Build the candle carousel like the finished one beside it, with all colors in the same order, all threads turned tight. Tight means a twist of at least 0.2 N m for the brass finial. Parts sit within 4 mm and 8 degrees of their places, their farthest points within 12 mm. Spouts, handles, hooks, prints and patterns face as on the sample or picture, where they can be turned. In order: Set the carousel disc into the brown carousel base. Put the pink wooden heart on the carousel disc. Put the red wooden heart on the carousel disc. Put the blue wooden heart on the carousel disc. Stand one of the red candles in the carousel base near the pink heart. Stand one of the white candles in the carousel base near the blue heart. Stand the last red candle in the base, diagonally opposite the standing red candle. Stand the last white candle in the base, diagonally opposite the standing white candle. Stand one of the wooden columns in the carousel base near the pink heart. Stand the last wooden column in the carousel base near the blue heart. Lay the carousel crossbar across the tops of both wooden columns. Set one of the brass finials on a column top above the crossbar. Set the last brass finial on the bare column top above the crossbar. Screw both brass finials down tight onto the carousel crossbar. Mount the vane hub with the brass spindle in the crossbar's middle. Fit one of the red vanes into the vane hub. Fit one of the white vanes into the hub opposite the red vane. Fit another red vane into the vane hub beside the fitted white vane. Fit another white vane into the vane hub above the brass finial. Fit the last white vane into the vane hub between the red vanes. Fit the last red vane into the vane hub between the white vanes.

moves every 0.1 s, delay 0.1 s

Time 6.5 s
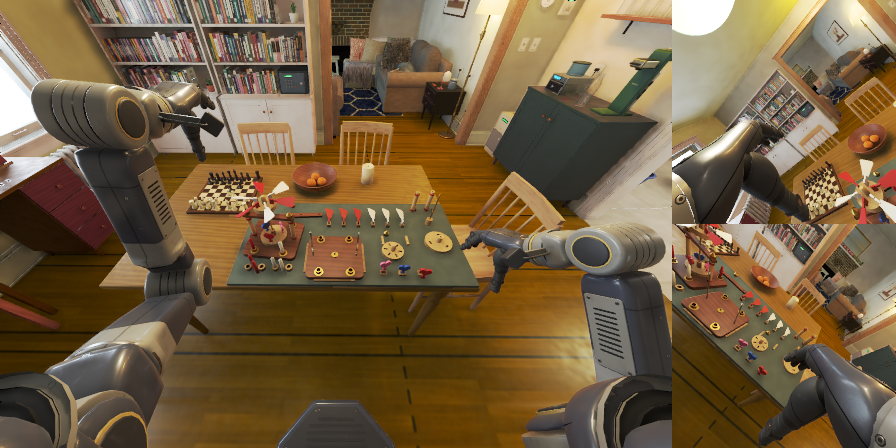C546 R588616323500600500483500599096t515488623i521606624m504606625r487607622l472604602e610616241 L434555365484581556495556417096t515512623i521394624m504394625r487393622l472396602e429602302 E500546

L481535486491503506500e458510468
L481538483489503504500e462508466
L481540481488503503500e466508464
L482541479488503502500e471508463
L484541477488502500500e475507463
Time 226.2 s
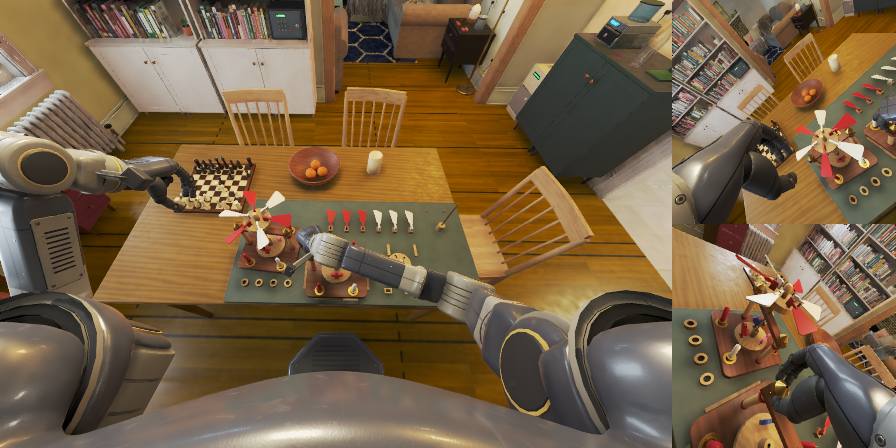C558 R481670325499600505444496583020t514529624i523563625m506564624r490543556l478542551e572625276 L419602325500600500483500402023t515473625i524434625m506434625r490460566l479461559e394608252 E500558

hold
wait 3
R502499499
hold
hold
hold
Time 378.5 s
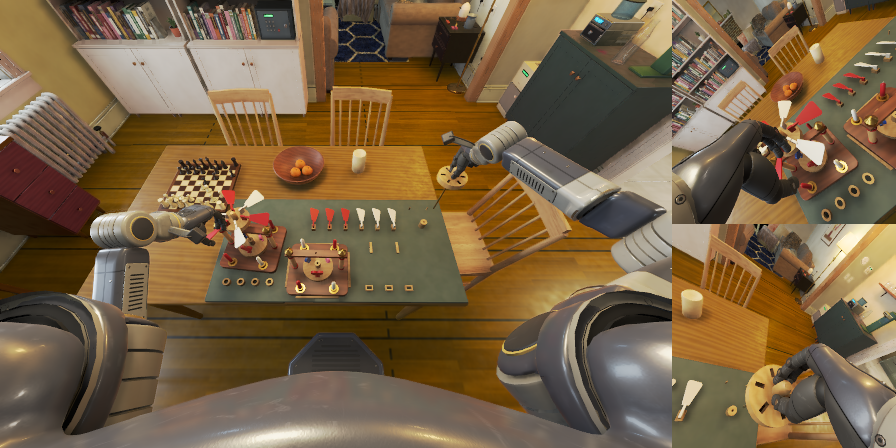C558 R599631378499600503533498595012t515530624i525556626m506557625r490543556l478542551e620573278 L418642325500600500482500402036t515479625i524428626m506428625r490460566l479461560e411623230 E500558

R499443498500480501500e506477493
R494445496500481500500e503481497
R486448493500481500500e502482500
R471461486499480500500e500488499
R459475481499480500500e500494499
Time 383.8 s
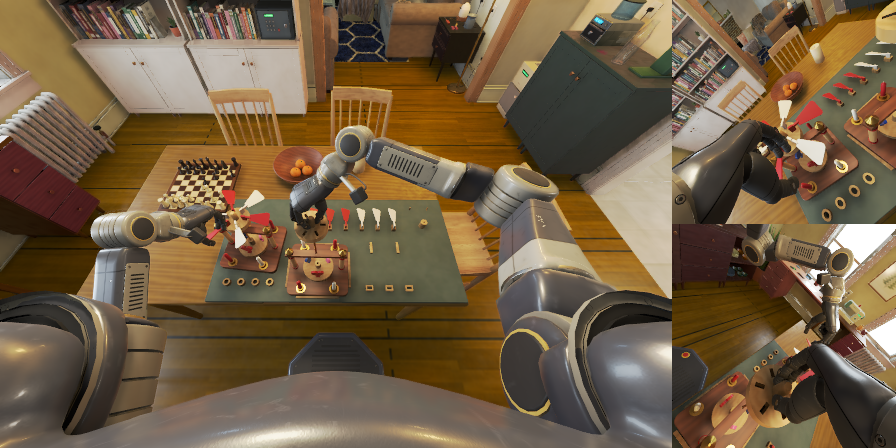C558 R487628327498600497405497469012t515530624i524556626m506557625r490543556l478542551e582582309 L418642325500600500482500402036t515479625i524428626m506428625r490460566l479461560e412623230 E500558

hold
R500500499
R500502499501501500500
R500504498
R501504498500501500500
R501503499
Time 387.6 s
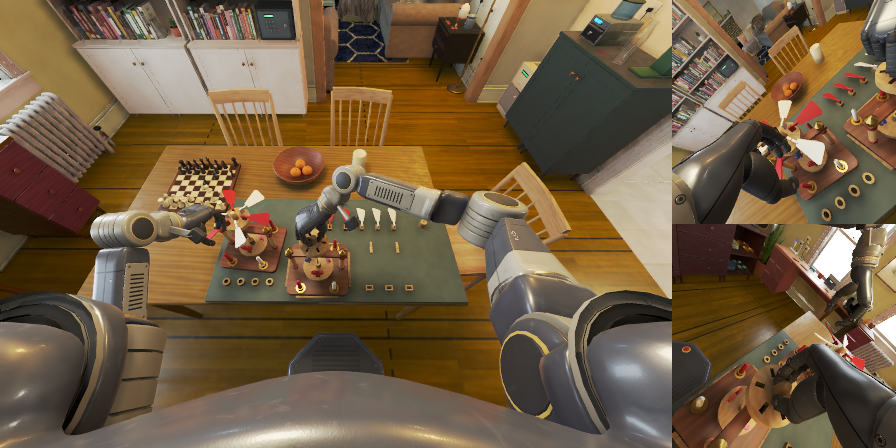C558 R486655327500600496404499471012t515530624i524556625m506557625r490543556l478542551e578594306 L418642326500600500482500402036t515479625i524428626m506428625r490460566l479461560e411623231 E500558

R500513499
R500511498
R501508498
hold
hold
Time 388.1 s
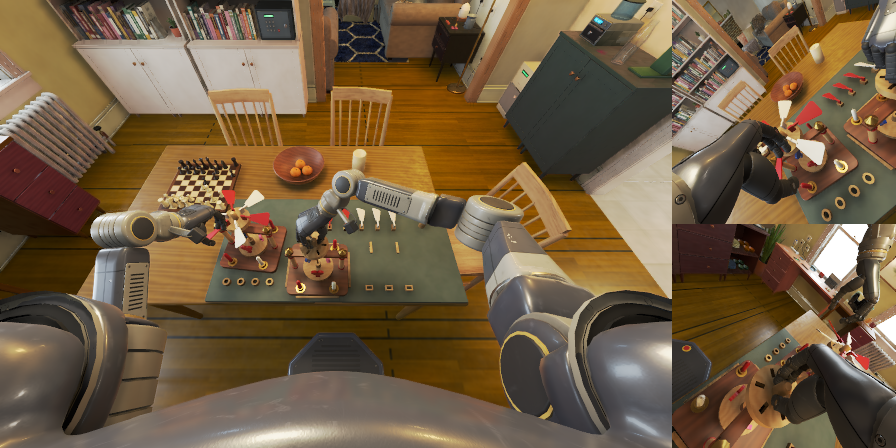C558 R486658327500600496404499471012t516530624i524556625m506556625r490543556l478542551e577596305 L418642326500600500482500402036t515479625i524428626m506428625r490460566l479461560e411623231 E500558

R501502499t501513497i498494498m499495499
R501500499t500504499i499498499m500498499e500496502
R500500499t500499500i500501500m500501500e500496502
R500500499t500498500i500502500m501502500e499499501
R501498498t500497500i500503500m500504500
R501495498t500496500i500504500m500505500
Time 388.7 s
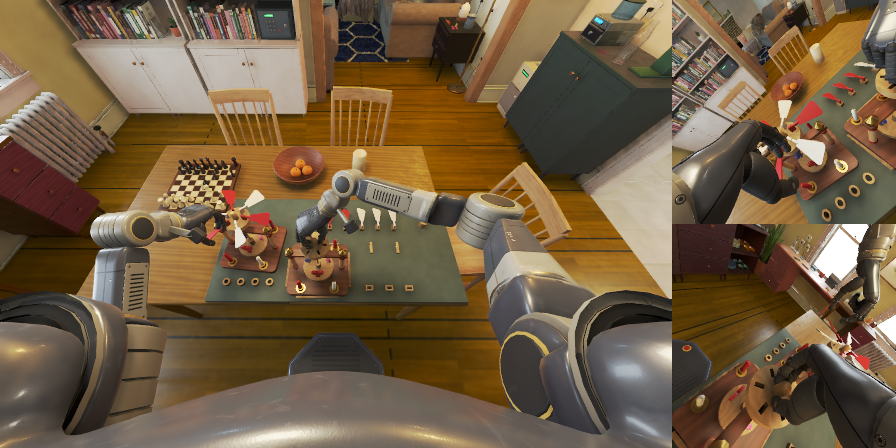C558 R486658327500600496404499470016t515527624i524558626m506558625r490543556l478542551e577595305 L418642325500600500482500402036t515479625i524428626m506428625r490460566l479461560e412623230 E500558

R501489499t500494500i500511500m500509500r500498504l500498504
R501483500t500498500i500509500m500508500r500499503l500499503
R501479499t500501500r500498506l501498505
R501479499r500499504l501500503
R501487499r500500504l500500503
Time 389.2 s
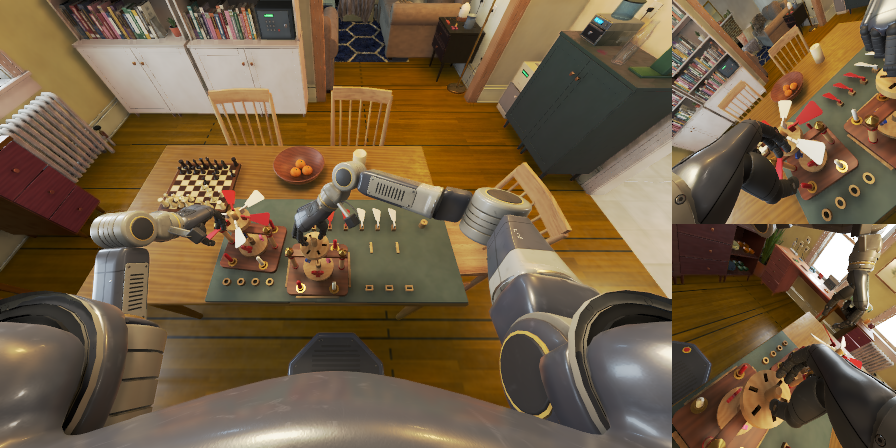C558 R486651327500600496404499470030t515524624i524568626m506568625r490541561l478540556e578592306 L418642325500600500482500402036t515479625i524428626m506428625r490460566l479461560e412623230 E500558

Rr500500502l500500502
Rr500500502
Rr500500502l501500501
R501499498r500500502l501500501
R501494498
R501489499r500499501l500499501
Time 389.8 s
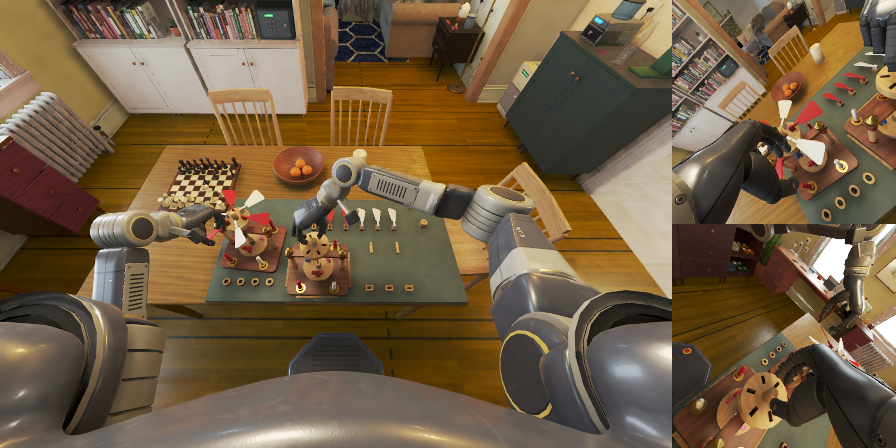C558 R486648327500600495404499470029t515524624i524569626m506569625r490541565l479540559e579591306 L418642325500600500482500402036t515479625i524428626m506428625r490460566l479461560e412623230 E500558

R501484499e501490504
R501481499
R501484499
R501489499
R501494499
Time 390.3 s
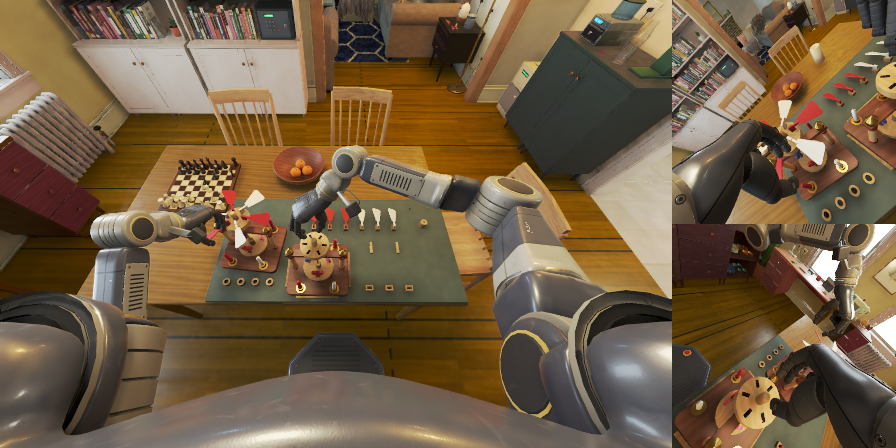C558 R486640327500600496404499470029t515524624i524569626m506569625r490540566l478539560e580587308 L418642325500600500482500402036t515479625i524428626m506428625r490460566l479461560e412623230 E500558

hold
hold
hold
B505506500
B514516500
B524527500
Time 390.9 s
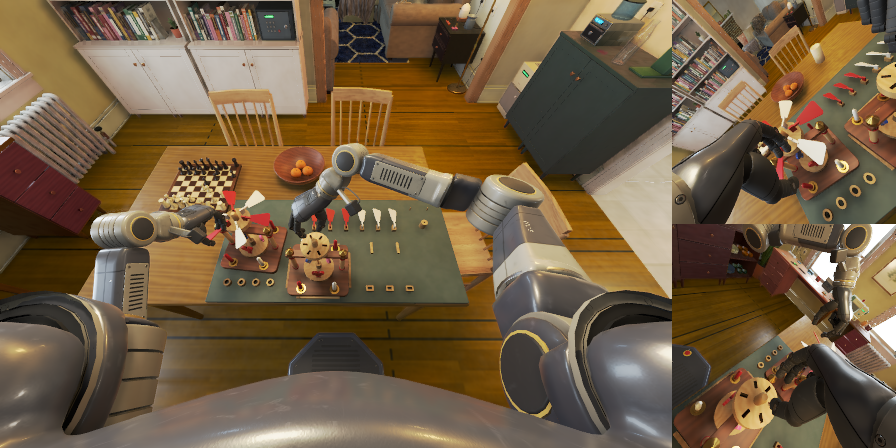C558 R485639328500600496404499470029t515524624i524569626m506569625r490540566l478539560e579587309 L418641326500600500482500402036t515479625i524428626m506428625r490460566l479461560e411623231 E500558

B532535500
B537541500
B539544500
B538543500
B534538499
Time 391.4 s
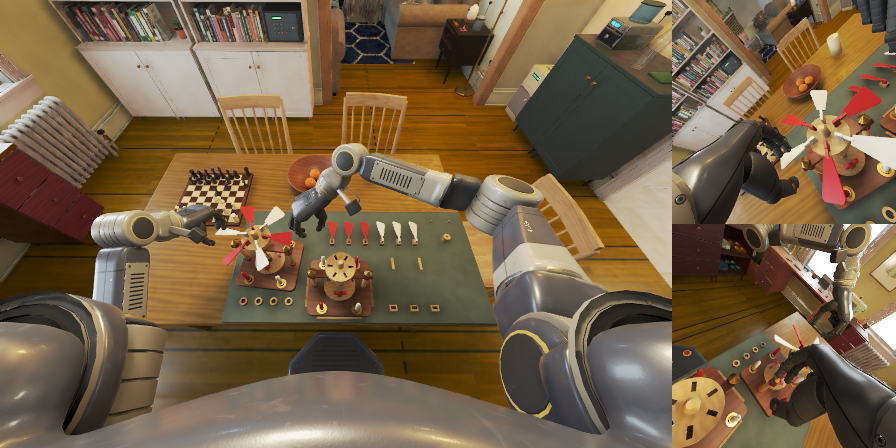C558 R486640327500600495404499471029t515524624i524569626m506569625r490540566l478539560e583586305 L419642325500600499482499402036t515479625i524428626m506428625r490460566l479461560e415623227 E500558

B528531499
B519521500
B509510501
hold
hold
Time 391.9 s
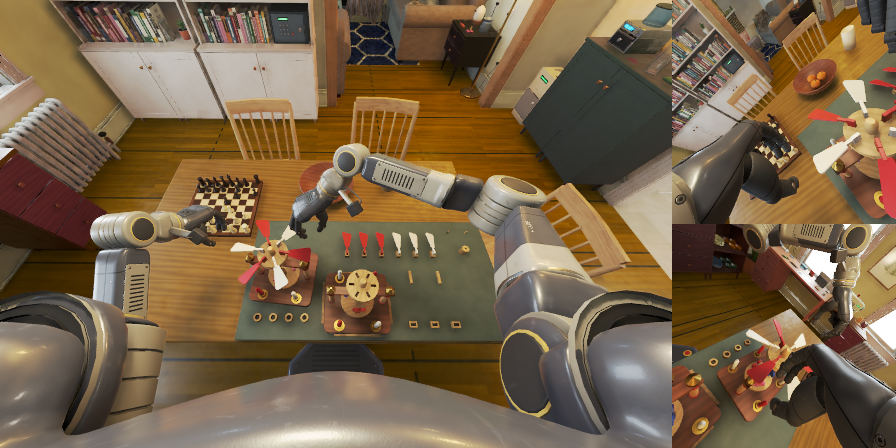C559 R487640326500600495404499470029t515524624i524569626m506569625r490540566l478539560e582586306 L420642324500600499482499402036t515479625i524428626m506428625r490460566l479461560e414623228 E500558

hold
hold
hold
hold
hold
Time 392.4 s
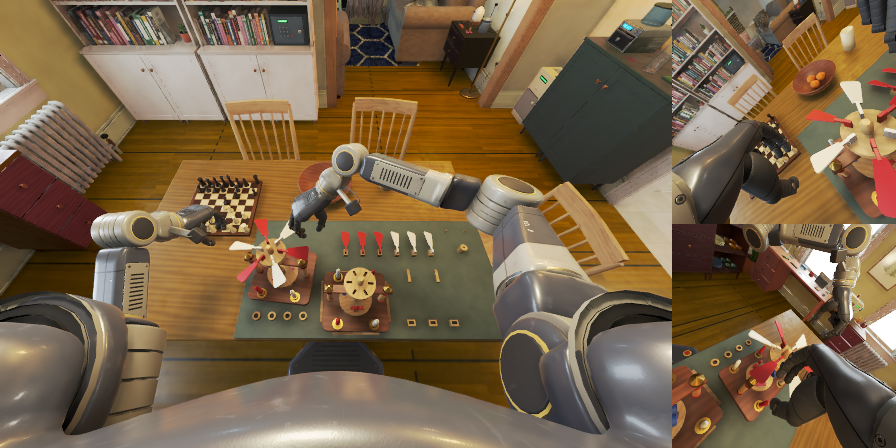C558 R486640327500600495404499471029t515524624i524569626m506569625r490540566l478539560e580586308 L418642326500600500482500402036t515479625i524428626m506428625r490460566l479461560e412623230 E500558

hold
hold
R507503501500502500500
R512509506501504500500
R517522510501505500500 L500500500
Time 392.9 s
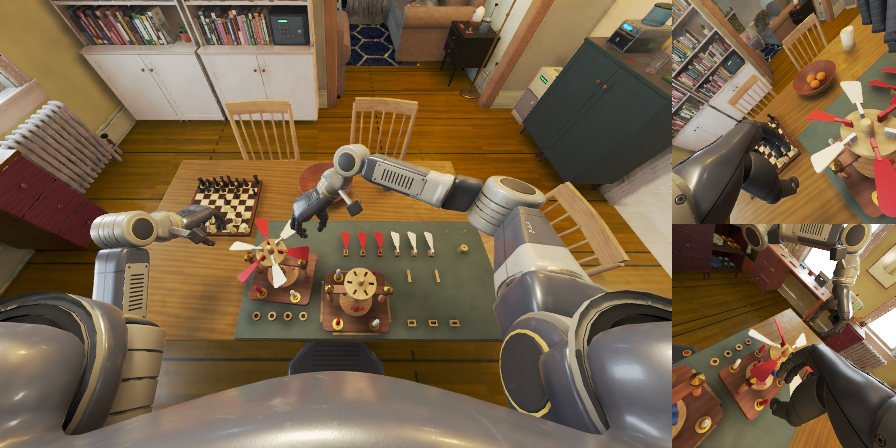C558 R487641328500600496404499472029t515524624i524569626m506569625r490540566l478539560e580587308 L418642325500600500482500402036t515479625i524428626m506428625r490460566l479461560e412623230 E500558

R520534511501505500500
R522542512501505501500e508519487
R523546512501505501500e506519487
R524547512501505500500
R523547512501505500500
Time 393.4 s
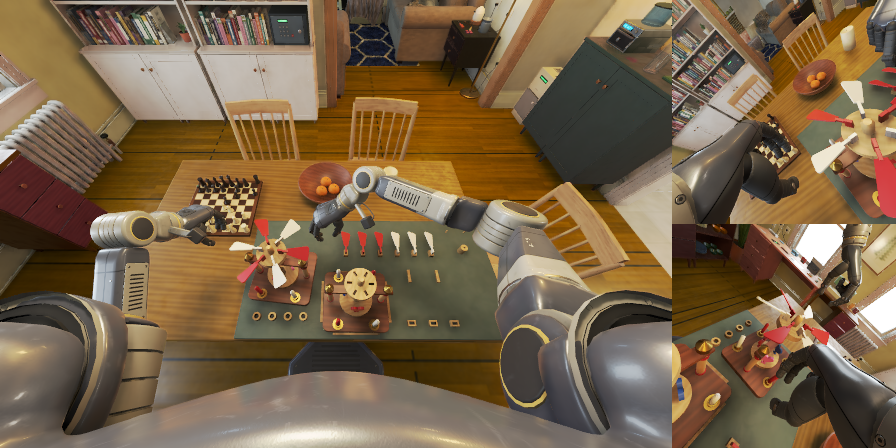C558 R498661335499600497402498482029t515524624i524569626m506569625r490540566l478539560e585596301 L418642325500600500482500402036t515479625i524428626m506428625r490460566l479461560e412623230 E500558

R523547513501505500500
R522547513501505500500e493518490
R521546512502505500500e490516492
R519544510502505500500e487515492
R515538507501505500500e486514494
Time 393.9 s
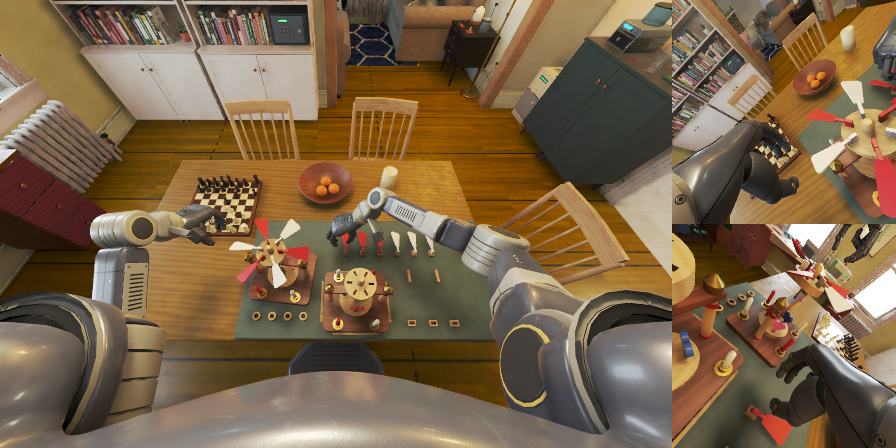C558 R510687342499600499400499491029t515524624i524569626m506569625r490540566l478539560e583607294 L418642325500600500482500402036t515479625i524428626m506428625r490460566l479461560e411623230 E500558

R511532505501505500500e486512496
R507524503501505500500e489508496
R503516501501504500500
R501508499
hold
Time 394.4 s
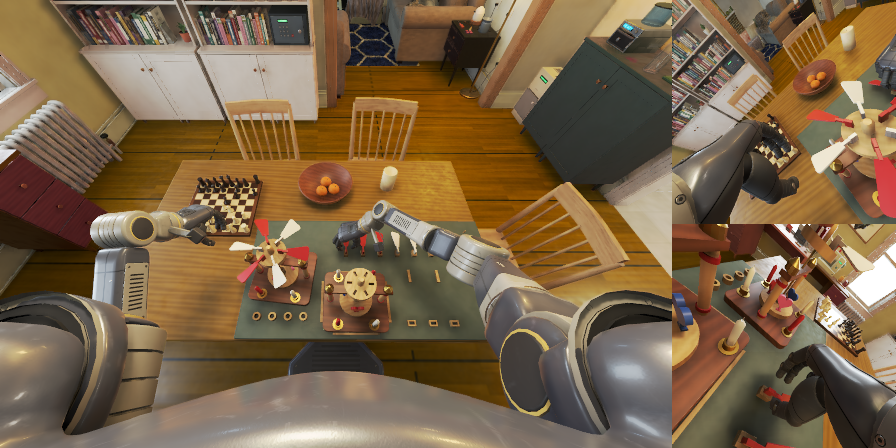C558 R514702344499600500400499499029t515524624i524569626m506569625r490540566l478539560e576612292 L418642325500600500482500402036t515479625i524428626m506428625r490460566l479461560e412623230 E500558

hold
hold
hold
R500498500
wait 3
R500503501500501501500t500505500i499494500m500496501
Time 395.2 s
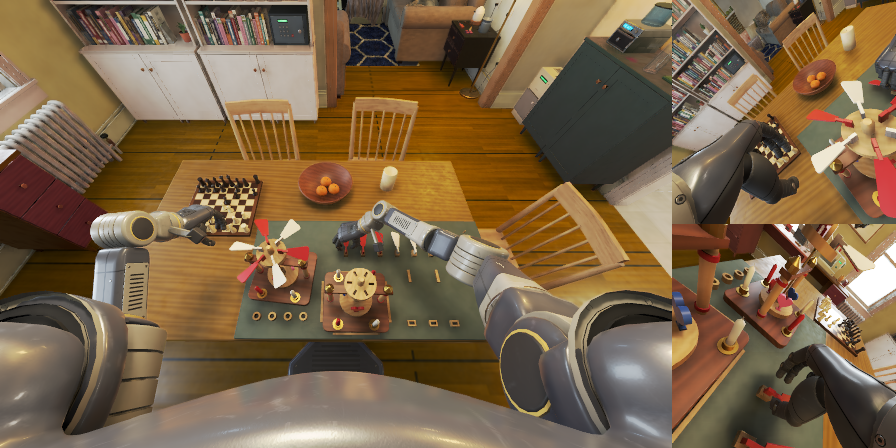C558 R514702345499600500400499499029t515524624i524569626m506569625r490540566l478539560e576613292 L418642325500600500482500402036t515479625i524428626m506428625r490460566l479461560e412623230 E500558

R499507502499502501500
R499513501t500505500i500494500m500495500
R500516500t499504500i500494500m500494500
R500513498t499504500i500494500m500494500
R500508498t500504500i500494500m500494500
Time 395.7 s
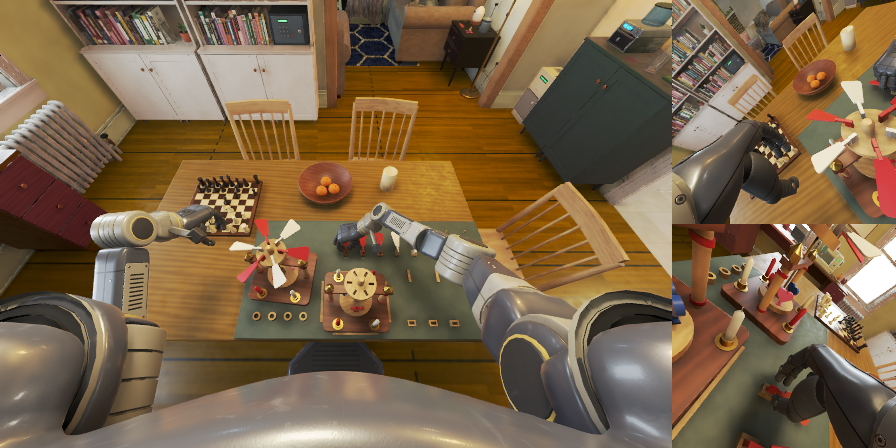C558 R514707346498600499400498501017t515530624i524561626m506563626r490540566l478539560e570614293 L418642325500600500482500402036t515479625i524428626m506428625r490460566l479461560e412623230 E500558

Rt500504500i500494500m500494500
Rt500504500i500494500m500494500
Rt500504500i500495499m500494499
Rt500501500i500497499m500499499
Rt501508497i499495498m500497498r500500499l501501499
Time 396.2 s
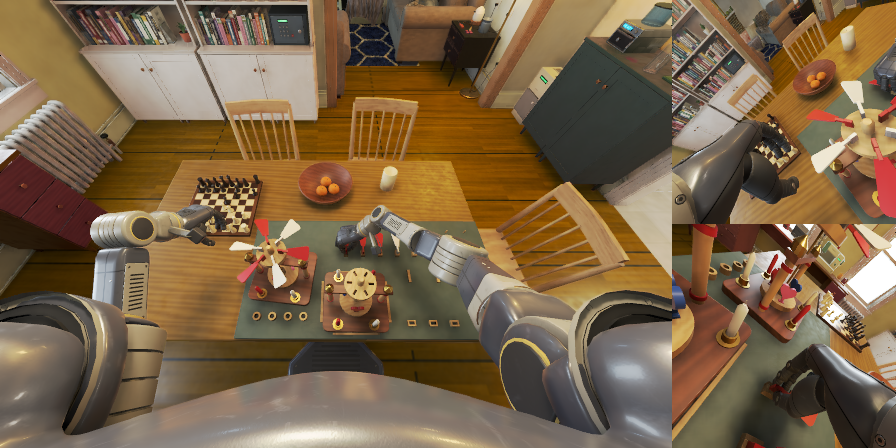C558 R513709345498600499400498501004t515535625i524553626m506554626r490540566l478539560e567614293 L418642325500600500482500402036t515479625i524428626m506428625r490460566l479461560e412623230 E500558

Rt501515495i498493497m499495497r500500497l501500497
Rt502518493i497491496m499493496l501500497
Rt502516494r500500497l501500497
Rt502516494i497490496m500492496r500500497l501500497
Rr500500497
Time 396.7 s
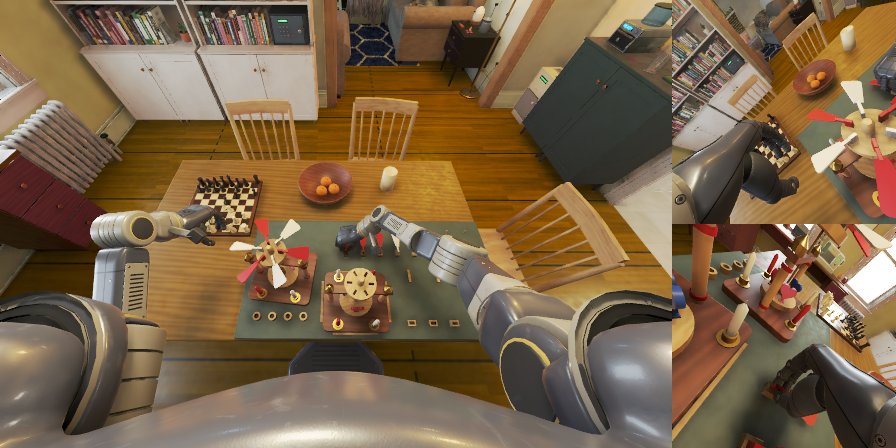C558 R514709345498600499400498501001t515537624i524553626m506553625r490540563l479539556e567614293 L418642325500600500482500402036t515479625i524428626m506428625r490460566l479461560e412623230 E500558

R501497499r500500497l500500498
R501494499
R501490499m499493497r500501497l500501498
R501487499
R501485499
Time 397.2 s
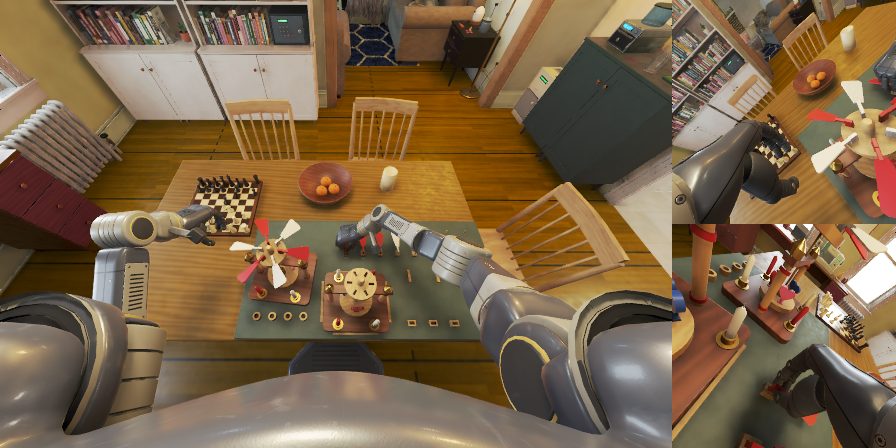C558 R514707345498600499400498501001t515537624i524553626m507553625r490540559l479540553e570614292 L418642325500600500482500402036t515479625i524428626m506428625r490460566l479461560e412623230 E500558

R501485499r500501499l500501499
R501490499
hold
Rm499492496r499501499l500501499
hold
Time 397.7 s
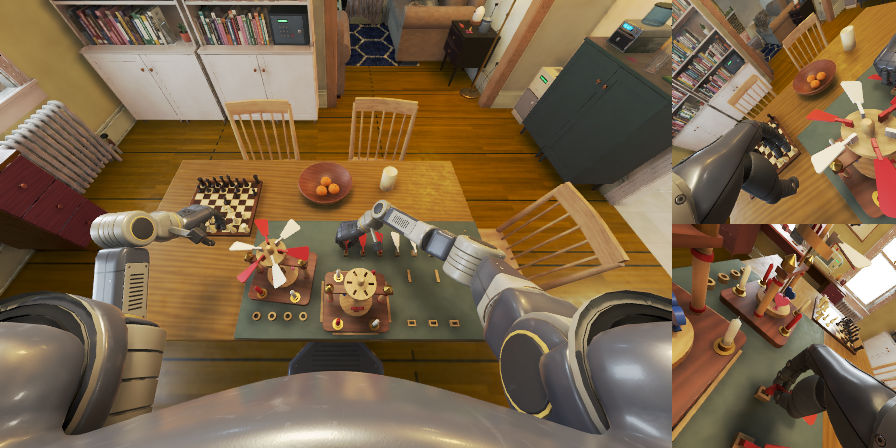C558 R514702346498600499400498501001t515537624i524552626m507553625r490542557l478541551e575613292 L418642325500600500482500402036t515479625i524428626m506428625r490460566l479461560e412623230 E500558

R500498498
R501489496500498500500e508495501
R501480492501495501500e516493501
R502470485501493501500
R503464477500493500500
R503459472500493500500
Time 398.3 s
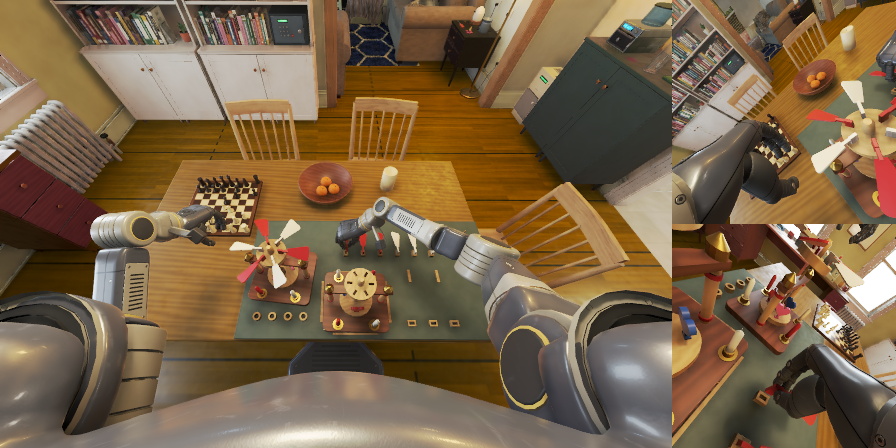C558 R514694342497600500400497495001t515537624i524552626m507553625r490542556l478542551e582611291 L418642325500600500482500402036t515479625i524428626m506428625r490460566l479461560e412623230 E500558

R503457469500492500500e531486492
R503457467500492500500e529484493
R503457467500492500500e526484493
R502457467500492501500e523484493
R502457467500492501500
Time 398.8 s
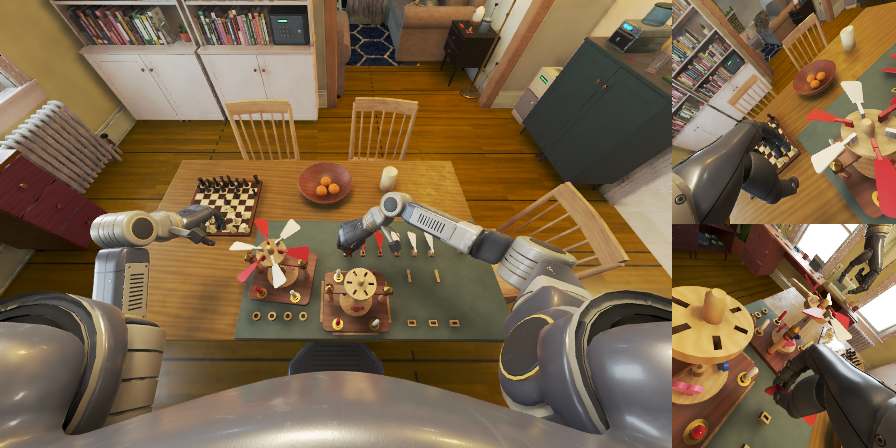C558 R515671326497600501402498481001t515537624i524552626m507553625r490542556l478542551e599604286 L418642325500600500482500402036t515479625i524428626m506428625r490460566l479461560e411623230 E500558

R503459467500493500500
R503462468500493500500
R502469471500492500500e512486498
R502477475500492500500e508488500
R502490483500493500500
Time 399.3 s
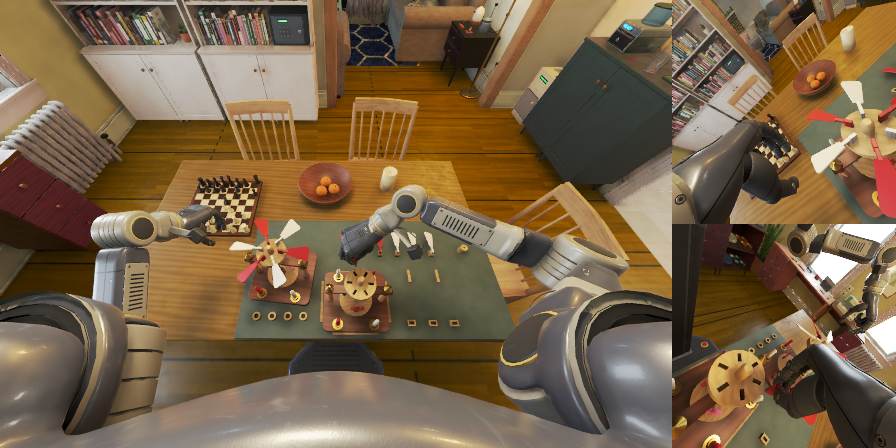C558 R516650309497600501406497467001t515537624i524552626m507553625r490542556l478542551e608596282 L418642326500600500482500402036t515479625i524428626m506428625r490460566l479461560e411623231 E500558

R501502489500495501500
R500504494499497501500
hold
hold
hold
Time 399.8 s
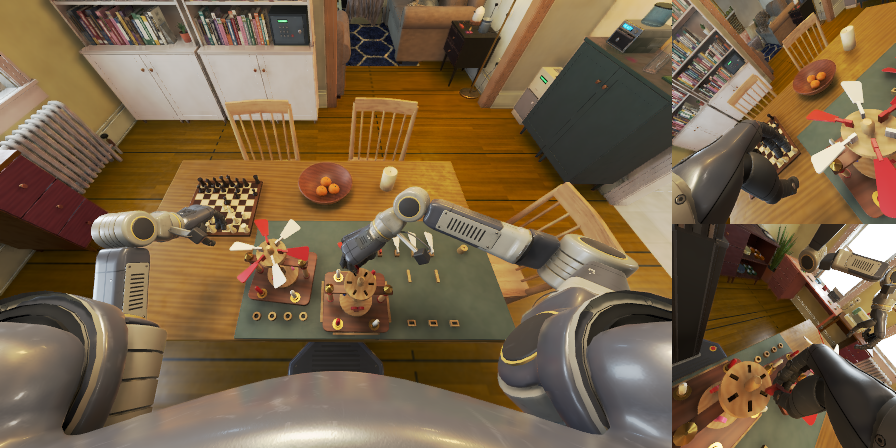C558 R517649304496600501409497460001t515537624i524552626m507553625r490542556l478542551e609595282 L418642326500600500482500402036t515479625i524428626m506428625r490460566l479461560e411623230 E500558

hold
R500501499
hold
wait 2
R499503497508500497500t503519493r500501499
R498507494515499495500i498489496m499491496
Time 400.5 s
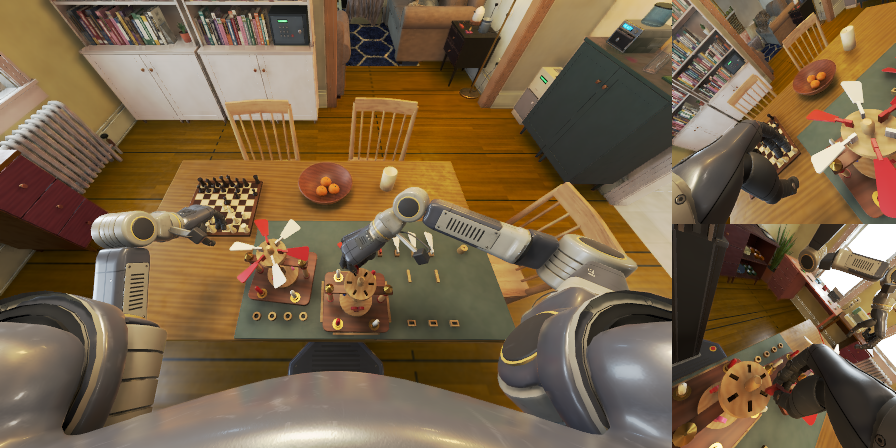C558 R517649304496600500409496460001t515537624i524552626m507553625r490542556l478542551e609595282 L418642326500600500482500402036t515479625i524428626m506428625r490460566l479461560e412623230 E500558

R498508493517499494500
R498508493516499495500
R498506495511499497500e500497503
R499504498
R501502497500498500500
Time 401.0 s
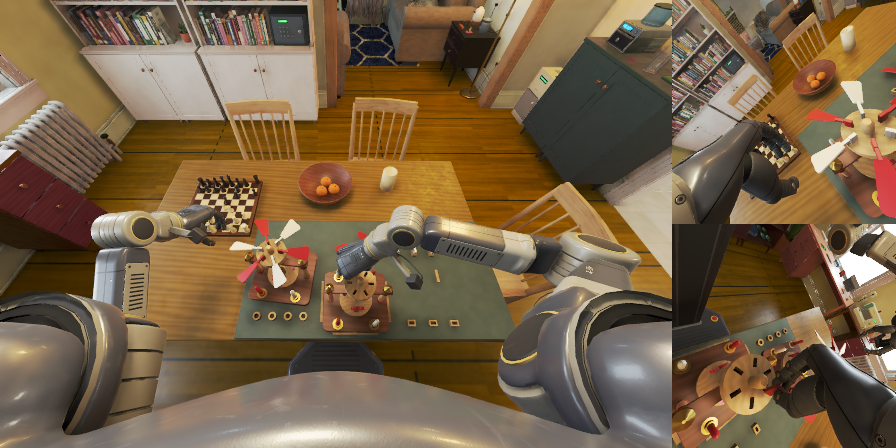C558 R516653303504596526410515460001t515537624i525552626m507553626r490543556l478542551e610593283 L418642326500600500482500402036t515479625i524428626m506428625r490460566l479461560e412623231 E500558

R501501494499495501500
R501501496496496501500
R501501501492499501500
R501501503489500502500
R502501503489500502500
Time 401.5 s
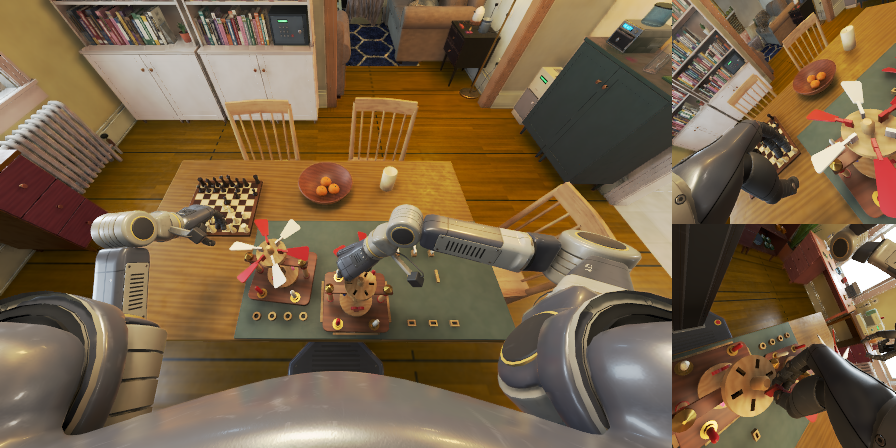C558 R516654302502598521411512455001t515537624i525552626m507553626r490543556l478542551e609593283 L418642326500600500482500402036t515479625i524428626m506428625r490460566l479461560e411623231 E500558

R502501503489500502500
R501501503490500502500
R501502504490500502500
R501503504490501502500
R502504502495503502500
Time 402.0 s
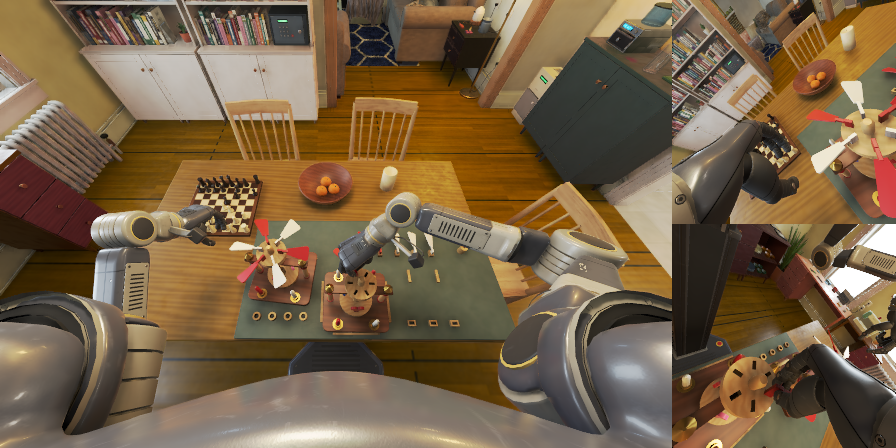C558 R516654304498600501411499454001t515537624i525552626m507554626r490543556l478542551e607595284 L418642326500600500482500402036t515479625i524428626m506428625r490460566l479461560e411623230 E500558

R503505500500505502500
Rt505519493m499490495
R502504499501501500500
hold
hold
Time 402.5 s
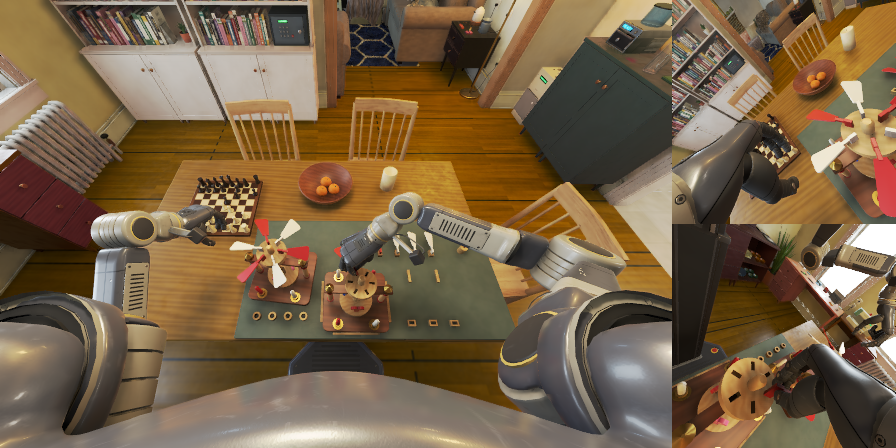C558 R516655305495600498409495459000t515537624i525552626m507554626r490543556l478542551e607597283 L418642326500600500482500402036t515479625i524428626m506428625r490460566l479461560e412623231 E500558

R502505498502500500500t505522491i496488495m498488493
R502506497503500501500t506526489i495486494m498486492
R503506497t506526488m498485491
Ri495485493
Rt506524489m497484491
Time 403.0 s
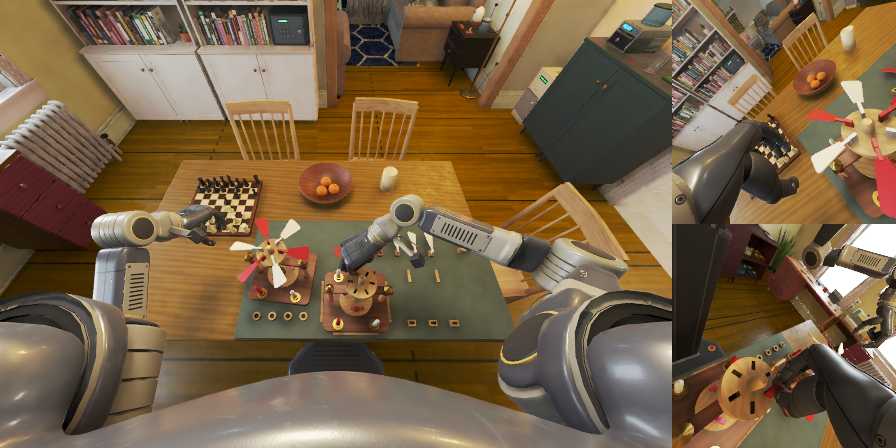C558 R516655305494600501409495459000t515539623i525552626m508555626r490543556l478542551e608598281 L418642326500600500482500402036t515479625i524428626m506428625r490460566l479461560e412623231 E500558

R502505498m495483490
R502504498e500498502
R502499498t509524490i491485493m501483491
R502495498
R501493499
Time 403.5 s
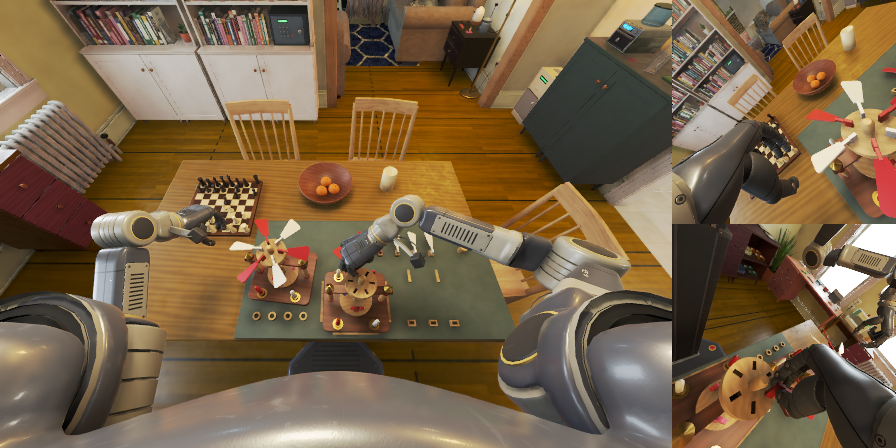C558 R516655304494600501409495459000t513539623i526552626m506555626r490543556l478542551e608596282 L418642326500600500482500402036t515479625i524428626m506428625r490460566l479461560e411623231 E500558

R501492499
Rt506526488m500489493
R500498499
Rt504527488i499482492m501492495
hold
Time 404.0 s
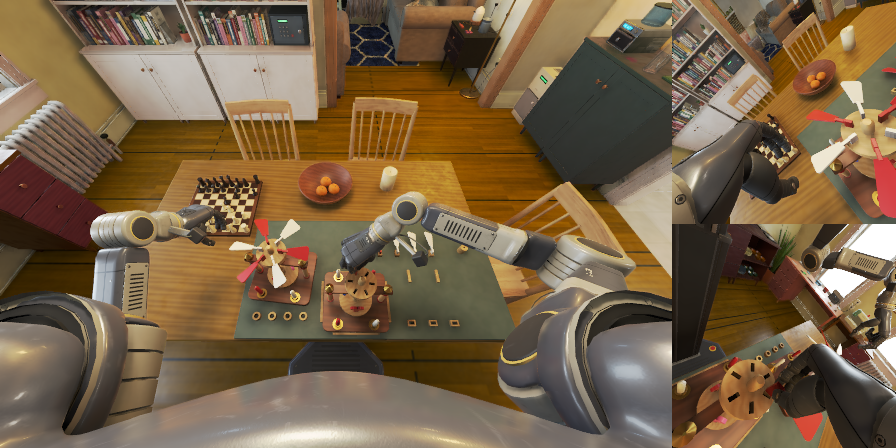C558 R517653304494600501409495458000t517537624i521554626m504550624r490543556l478542551e609596282 L418642326500600500482500402036t515479625i524428626m506428625r490460566l479461560e411623231 E500558

R501500499501500501500t502525489m501493496
R503500499502496505500t501523490i500483493
R505499499503491510500t500521491i501484493m500494496
R506499499504489513500t499520492m500495497
R506500499504489514500
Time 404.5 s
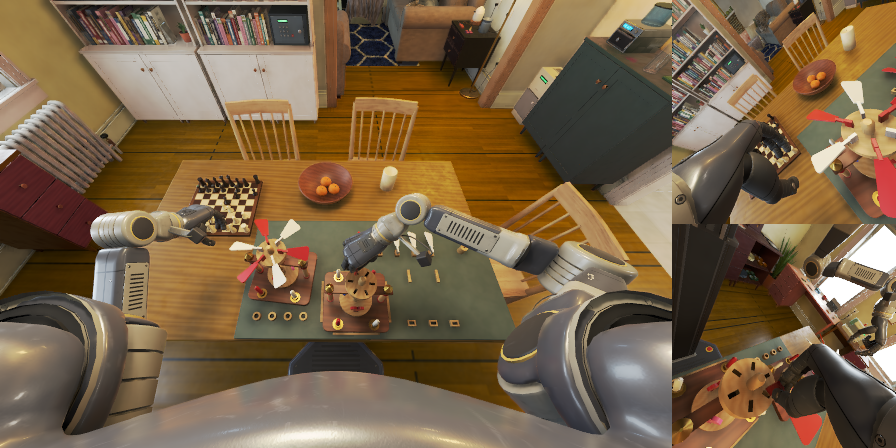C558 R517653304487599503413490453000t518538624i519554626m506550624r490543556l478542551e610598278 L418642326500600500482500402036t515479625i524428626m506428625r490460566l479461560e411623230 E500558

R506500500504489513500t498520492i497488495m499492496
R505501500503490512500i496490496m499491495
R503502499502493507500t500520492
R502503499501498502500t500519493
R502502497500502500500e503499496
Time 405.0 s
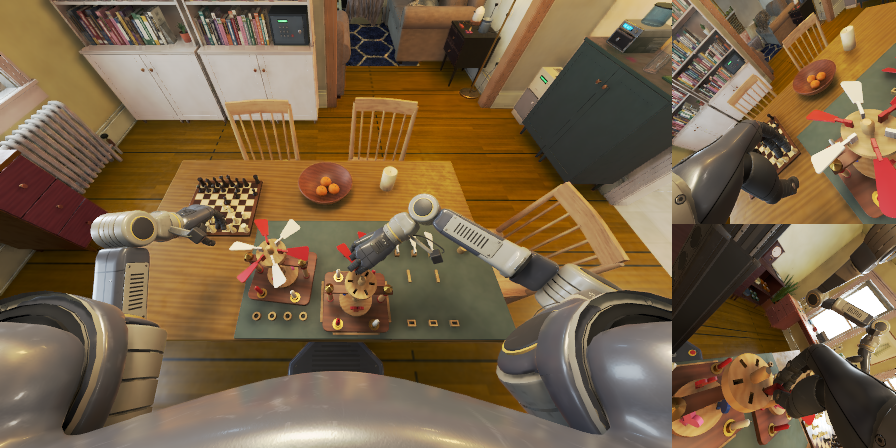C558 R519653305465594504427475437001t516537624i523552626m506553625r490543556l478542551e610604271 L418642326500600500482500402036t515479625i524428626m506428625r490460566l479461560e411623231 E500558

R504502495500505499500m500492496e505498492
R502501497498504496500e502496502
R499501500496501493500
R496501501495500491500
R496501502495500490500
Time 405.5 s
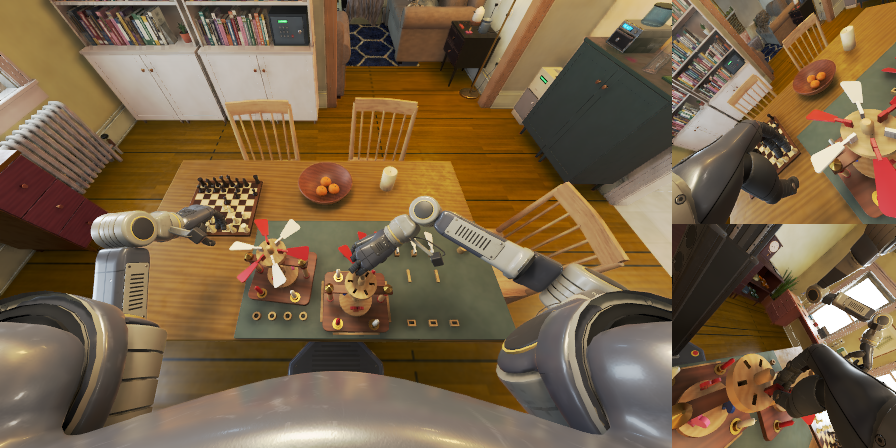C558 R520654304470595503423478441001t516537624i523552626m507553625r490543556l478542551e610602272 L418642326500600500482500402036t515479625i524428626m506428625r490460566l479461560e411623231 E500558

R496501502495500490500
R496501501495500491500
R496502501495500491500
R496502501496499492500
R497503500499497495500
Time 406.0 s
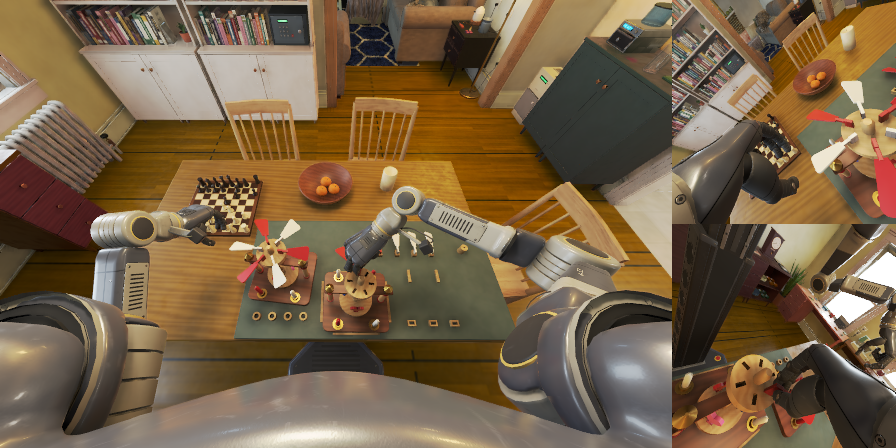C558 R518654305488599493419486443001t516537624i523552626m507553625r490543556l478542551e606598284 L418642326500600500482500402036t515479625i524428626m506428625r490460566l479461560e411623230 E500558

R498504499502495499500
R500504499
hold
hold
R503506498503500504500t501527488i497485494m498487493r500500501l500500501e505502493
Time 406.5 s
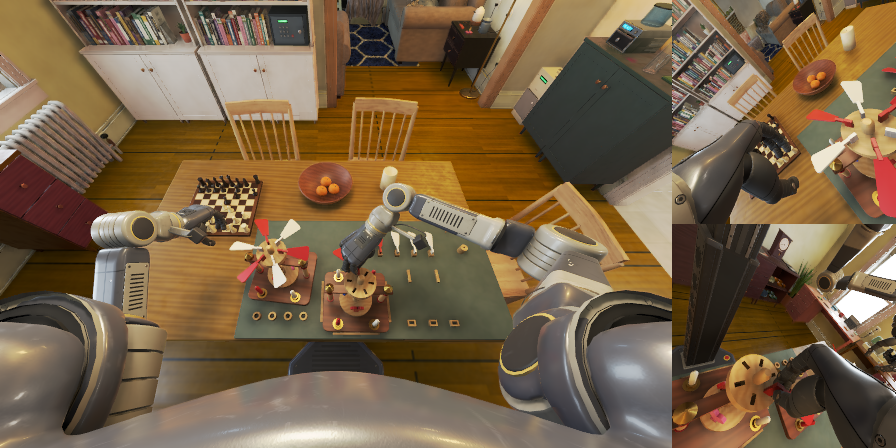C558 R517655305492599493422489439001t516537624i523552626m507553625r490543556l478542551e603596288 L418642326500600500482500402036t515479625i524428626m506428625r490460566l479461560e412623231 E500558

R503508498505500506500t501532484i496483492m498485491e508506486
R503508498m497484491e505507489
R503506498501499502500t503530485i494484492r500501499e501504495
Ri494486493m499480489
Rt510525488i493486494m496481489l501500499
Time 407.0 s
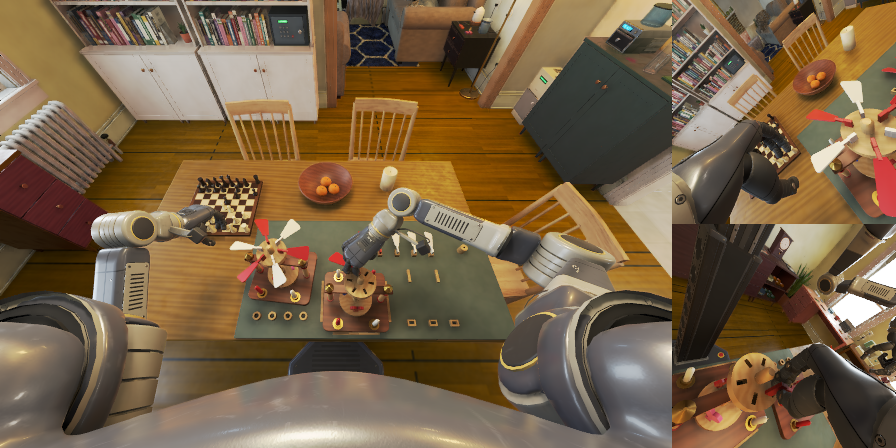C558 R518656305487599497423488438000t509543621i526549625m508553625r490543556l478542551e605598285 L418642326500600500482500402036t515479625i524428626m506428625r490460566l479461560e411623231 E500558

Rt513526488i494489495
R500498498501500500500t514527487i493489495m498486492
R500493498t514527487i493488494
R500490499t514525488i494484492m498488493
R501490499t513519492i498482492m498492496
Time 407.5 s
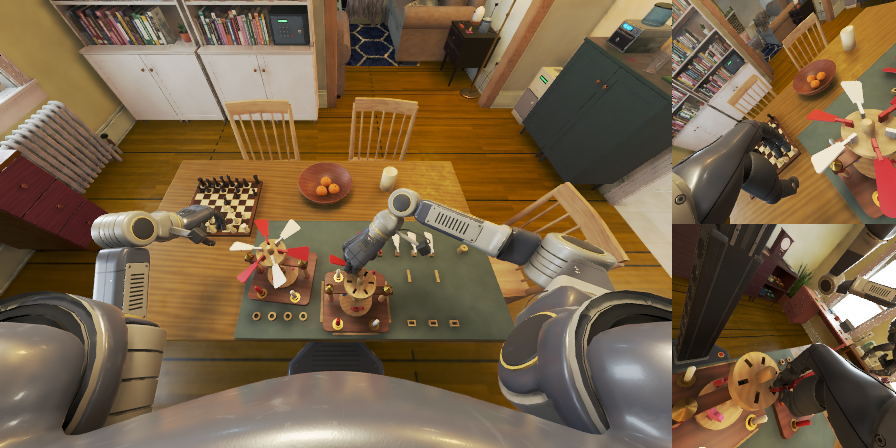C558 R518656305487599497423488438000t509542622i521552626m507549624r490543556l478542550e606598284 L418642326500600500482500402036t515479625i524428626m506428625r490460566l479461560e412623230 E500558

R501493499
Rt512521491
R500499499
Rt512523490i495482492
Rt512524490
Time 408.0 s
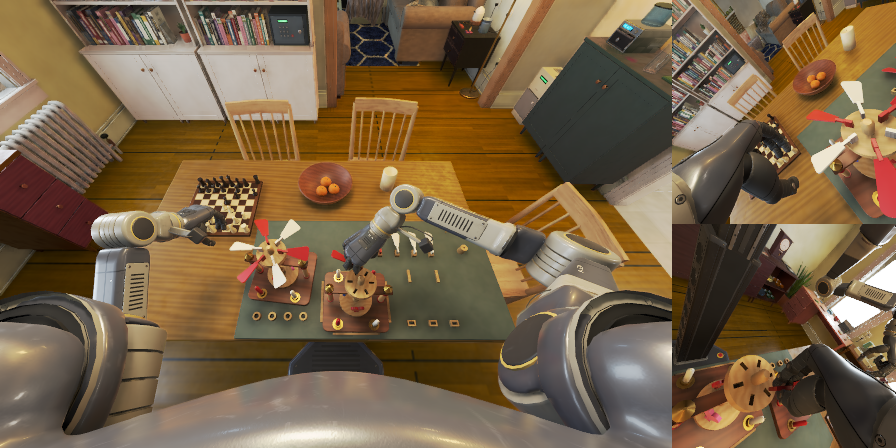C558 R518653305487599497423488438000t511541623i524552626m504549624r490543556l478542550e606597284 L418642326500600500482500402036t515479625i524428626m506428625r490460566l479461560e412623230 E500558

Rt509510498i499507502m501502499
Rm501505499
Rt507509497i498503500m502506499
Rt502505498i498496498m501502498
Rt500504499i498495499m500495496
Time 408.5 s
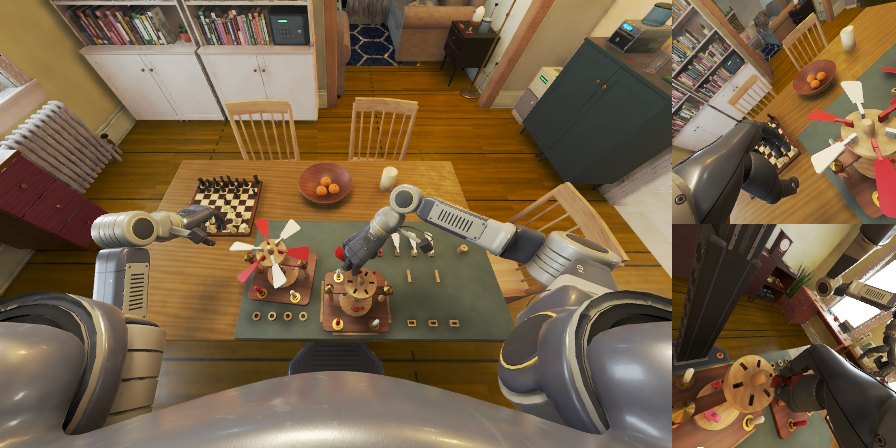C558 R518653305487599497423488438000t518545623i524561628m505554624r490543555l478542550e606597284 L418642326500600500482500402036t515479625i524428626m506428625r490460566l479461560e412623230 E500558

Ri498497499m499488493
hold
hold
Rt502507498i499498500m501497499
Rt503508497i499502500m501496497
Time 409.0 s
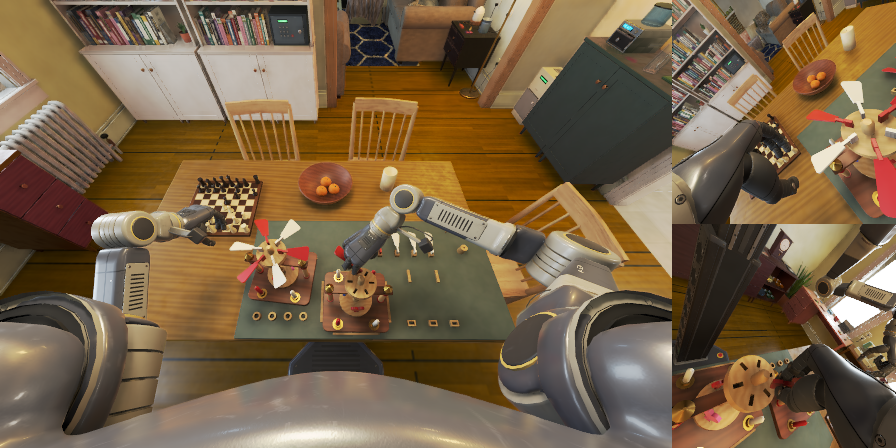C558 R518653305487599497423488438000t516543624i522559628m504548619r490543555l478542550e606597284 L418642326500600500482500402036t515479625i524428626m506428625r490460566l479461560e412623230 E500558

Rt504509497i498504500m501494496
Ri498502500m500492494
Rm500491494
R500499498503500499500t502506498i498503501m499497498
R498498496510498497500t502504499m500502502
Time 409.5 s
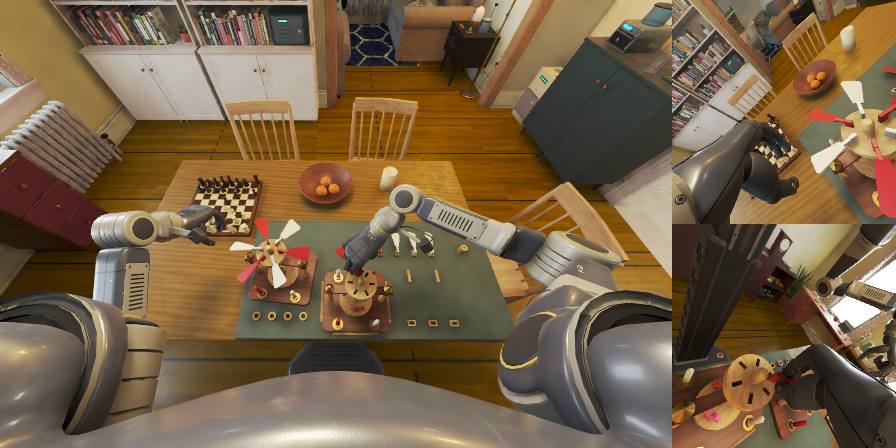C558 R518653305487599497423488438000t519550622i520563628m505543616r490543555l478542550e606597284 L418642326500600500482500402036t515479625i524428626m506428625r490460566l479461560e412623230 E500558

R497497494514497495500t502505498m499507505
R496497494515497495500t502506498m499507505e503487507
R496498494516497495500t502506497m500502501
R496498494516497495500t502505498i500499500m500499499
R496498494515498495500m500498498
